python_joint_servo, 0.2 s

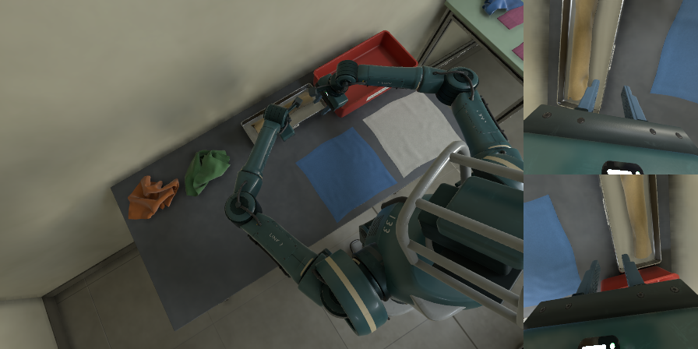R joints 79 29 -85 78 -98 72 -43, 574 -103 124, 17 22 -96, 98 0 18, 40. L joints 79 21 -87 73 -100 70 -39, 578 54 109, 17 -21 -96, -98 0 -18, 40. Torso joints 465. Base. Camera 149 299 1133, 30 -8 -95, -51 -85 -9
right.servo_j([1.385, 0.503, -1.488, 1.359, -1.715, 1.248, -0.743])
right.gripper.move(0.040)
left.servo_j([1.374, 0.363, -1.513, 1.268, -1.751, 1.228, -0.684])
left.gripper.move(0.040)
torso.move(0.465)
base.move(0.000, 0.000, 0.000)

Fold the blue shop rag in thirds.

right.servo_j([1.391, 0.560, -1.505, 1.459, -1.710, 1.305, -0.695])
right.gripper.move(0.037)
left.servo_j([1.381, 0.364, -1.537, 1.335, -1.757, 1.285, -0.603])
left.gripper.move(0.037)
